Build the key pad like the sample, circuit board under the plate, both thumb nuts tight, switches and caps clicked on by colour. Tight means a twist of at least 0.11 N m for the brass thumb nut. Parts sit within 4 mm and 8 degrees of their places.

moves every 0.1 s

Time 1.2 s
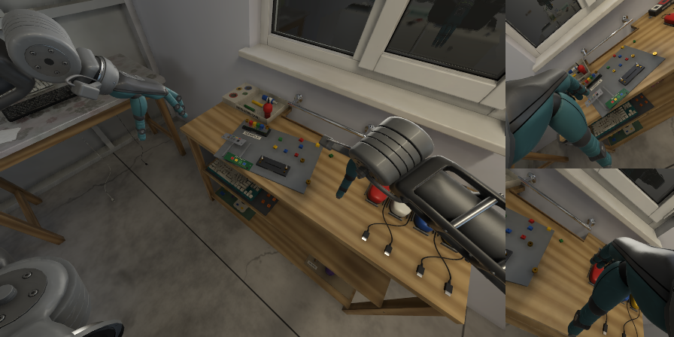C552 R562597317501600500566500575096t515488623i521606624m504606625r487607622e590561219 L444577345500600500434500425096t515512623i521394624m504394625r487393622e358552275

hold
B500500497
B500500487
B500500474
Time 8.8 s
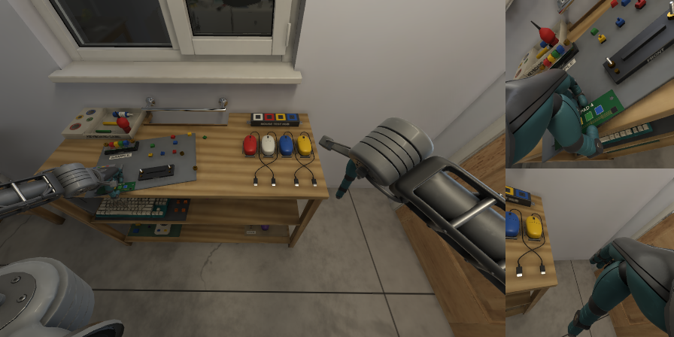C553 R565600313501600500565500576096t515488623i521606624m504606625r487607622e593564216 L375658341489599495521497402023t516480606i517428608m506457574r490460566e356563247

Lt500499500i500505500
Lt500501500i500502499m500500499
Lt500498499i500503498m500500497r500500497
L500497499
L500489499t500495499i500504499m500500497r500500497
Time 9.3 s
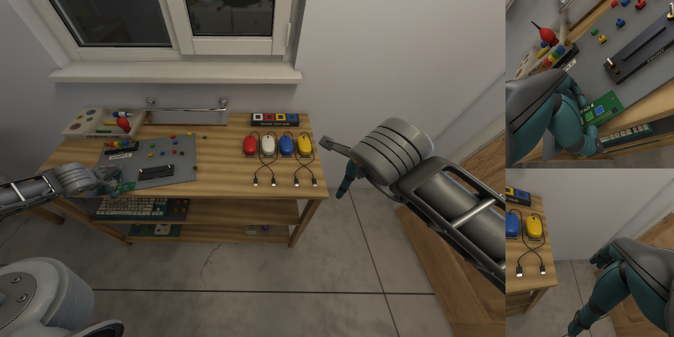C553 R565600313501600500565500576096t515488623i521606624m504606625r487607622e593564216 L375657341489599495521497402021t516479606i517430607m506456572r490460563e356562247

L502478502501500499500m500500497r500500497
L508469506501500498500m500500497
L519471513502500497500m500500497r500500497e501495502
L531482520502501497500e500506517
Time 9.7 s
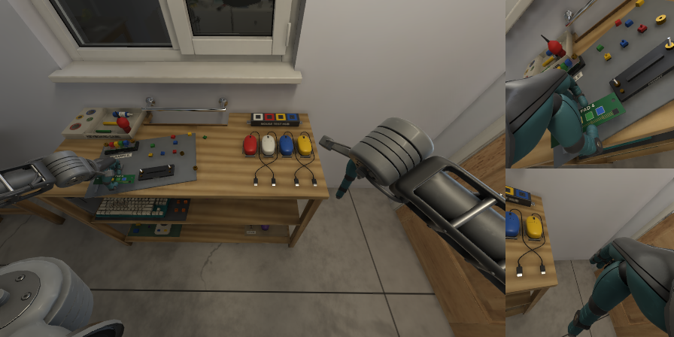C553 R565600313501600500565500576096t515488623i521606624m504606625r487607622e593564216 L380646345492600497521499402020t516478607i517429608m506456568r490460560e356558246

L539493526502501496500i501505499m500500497r500499498e499513528
L543498528501501496500e500514535
L541500528501500496500e502514537
L538501525502500497500m500499499r500499499e504512535
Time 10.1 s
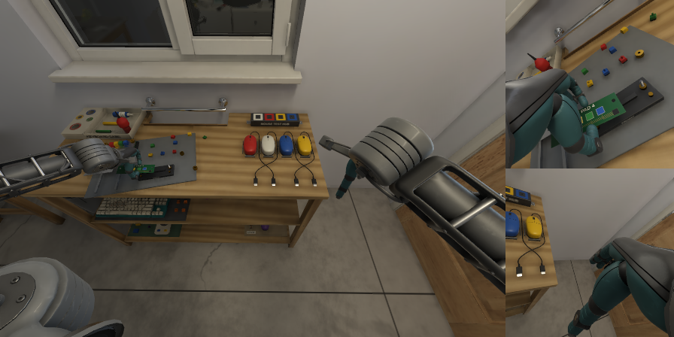C553 R565600313501600500565499576096t515488623i521606624m504606625r487607622e593564216 L397645356498600499520499402020t516478607i517430608m506456565r490459558e356564258

L530504520502500497500e505510529
L520508513
L509508506
L503505502
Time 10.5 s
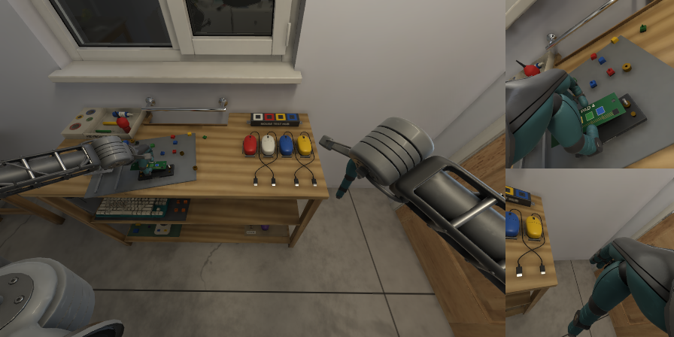C553 R565600313501600500565499576096t515488623i521606624m504606625r487607622e593564216 L404648360499600500520500402021t516478607i517430608m506455565r490458558e358567267

hold
hold
hold
L501500499501500498500
L502501499501500496500
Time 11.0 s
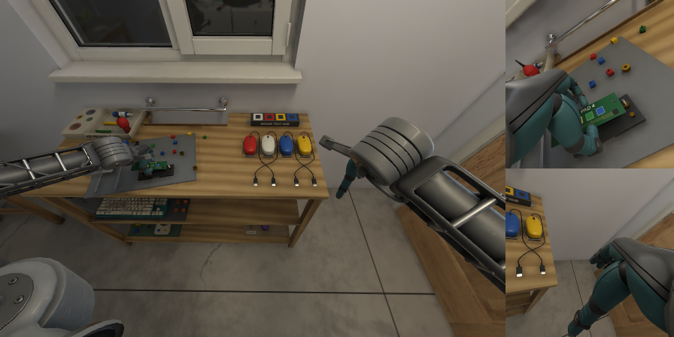C553 R565600313501600500565499576096t515488623i521606624m504606625r487607622e593564216 L404648360501600501520501402021t516478607i517430608m506455565r490458558e358567267

L503502499502500495500
L503503499502500495500
L504502499502500495500
L504502499502499495500
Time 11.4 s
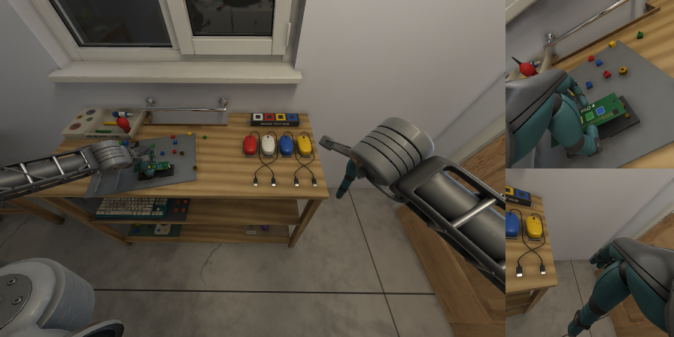C553 R565600313501600500565500576096t515488623i521606624m504606625r487607622e593564216 L406649360508600503520502402021t516478607i517430608m506455565r490458558e358567265

L503502499502499495500
L503502499503499494500
L502503499502500495500
L502505499
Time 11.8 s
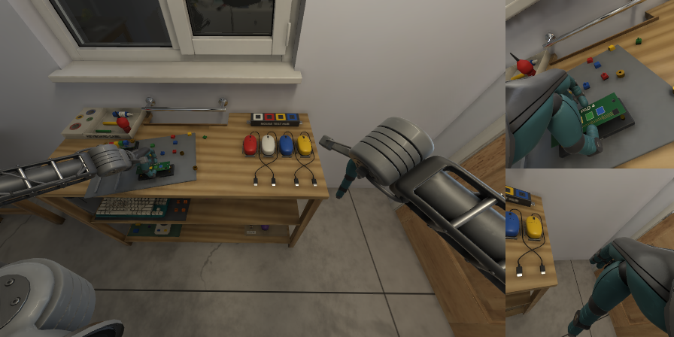C553 R565600313501600500565500576096t515488623i521606624m504606625r487607622e593564216 L407650360515599506521503402021t516478607i517430608m506455565r490458558e357568263

L501506500
L500506501
L500506500
L500506500
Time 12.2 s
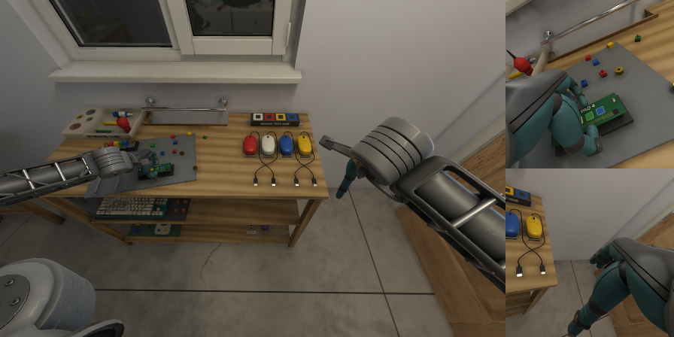C553 R565600313501600500565500576096t515488623i521606624m504606625r487607622e593564216 L407653360515599506521503402021t516478607i517430608m506455565r490458558e357569264

L500506500
L500506500
L500504500
L500502500
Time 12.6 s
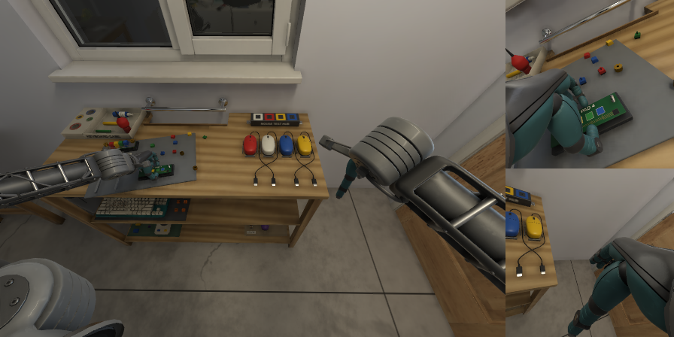C553 R565600313501600500565500576096t515488623i521606624m504606625r487607622e593564216 L407654360515599506521503402021t516478607i517429608m506455565r490458558e357569265

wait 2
Lt500498499i500502499
Lt500501500i500501500
Lt500502500i500498500
Lt498505500i500496500
Lt499506501i499491500m500501502r500501502
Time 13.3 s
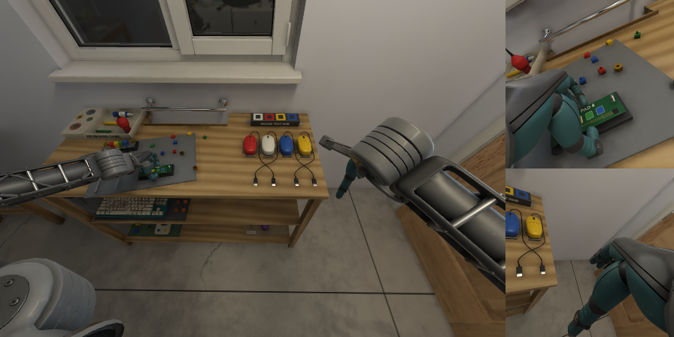C553 R565600313501600500565500576096t515488623i521606624m504606625r487607622e593564216 L407655360515599506521503402026t515482607i517426608m506455565r490458558e357569265

Li499492500m500501505r500501505
Li499496500m500501507r500501506
Lm500500506r500501505
L500495500i500501500m500500504r500501503
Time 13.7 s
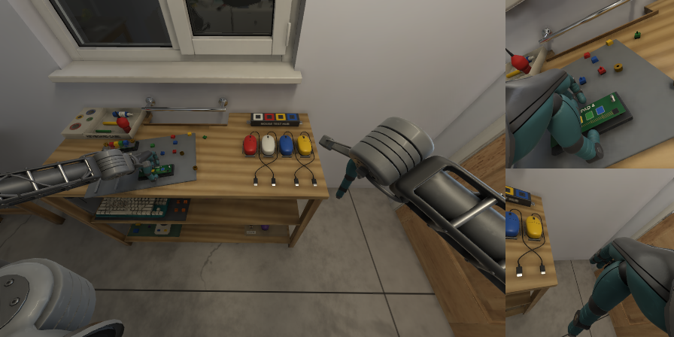C553 R565600313501600500565500576096t515488623i521606624m504606625r487607622e593564216 L407654360515599506521503402032t515485608i516421608m506457572r490460564e357569265

L500487500r500500502
L490483501m500500501r500500501e498496489
L474484501500502501500
L459489502500503501500m500500501
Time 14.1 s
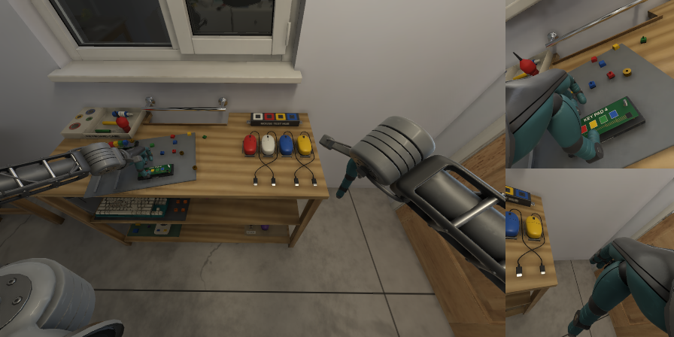C552 R560597316501600500565500576096t515488623i521606624m504606625r487607622e589561218 L397646363514599506519503402031t515485608i516421608m506457574r490460566e352565265

L451494502500503500500
L448499503500503500500
L447501503500503500500e502481495
L447501503500504501500e502485498
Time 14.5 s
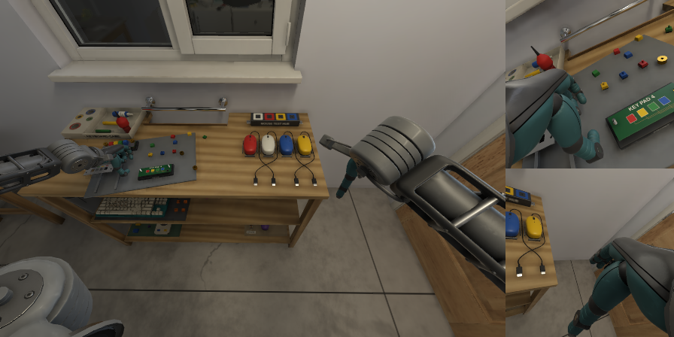C553 R565599313501600500565500576096t515488623i521606624m504606625r487607622e593563216 L381647361515599505515503401031t515485608i516421608m506457574r490460566e357559257

L447501503e501492498
L447500503500503501500e499504497
L447500503500503501500e496520492
L449500503500504500500
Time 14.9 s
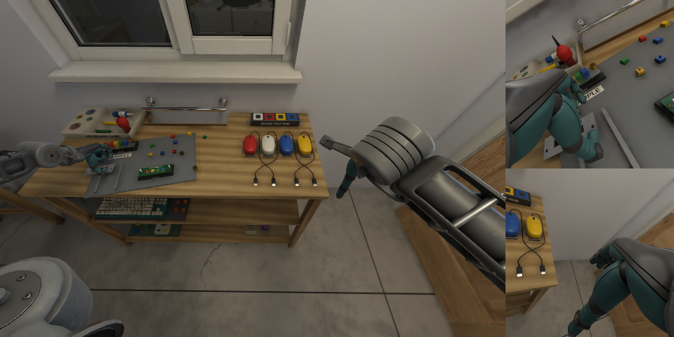C553 R565600313501600500565500576096t515488623i521606624m504606625r487607622e593563216 L359647362514599504511503401031t515485608i516421608m506457574r490460566e357560255

L453503503500504500500
L463507502
L479513501500502501500
L493513500500502501500
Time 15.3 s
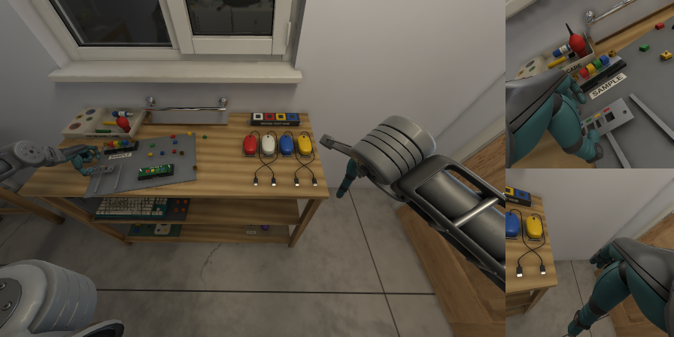C552 R560597316501600500565500576096t515488623i521606624m504606625r487607622e589561218 L343648366514599504507503400031t515485608i516421608m506457574r490460566e351570257

L499509500
hold
hold
hold
L502505499
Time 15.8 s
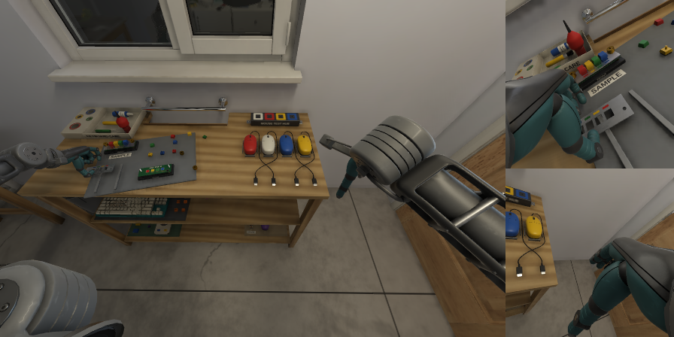C552 R560597316501600500565500576096t515488623i521606624m504606625r487607622e589561218 L342650366514599504506503400031t515485608i516421608m506457574r490460566e351571258

L502510498
L502513498
L501511499
L500507500
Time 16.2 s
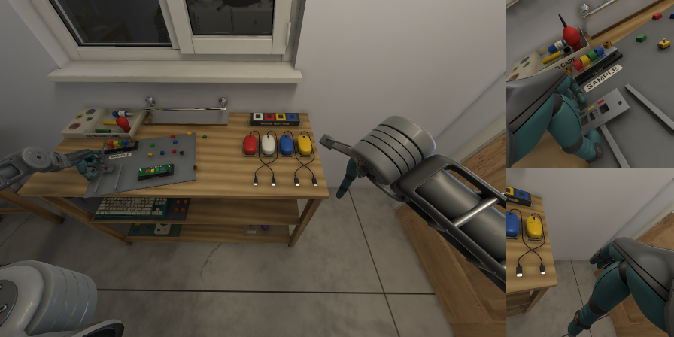C552 R560597316501600500565500576096t515488623i521606624m504606625r487607622e589561218 L343654365514599504506503400031t515485608i516421608m506457574r490460566e351573258

hold
hold
L500500500499500500500
hold
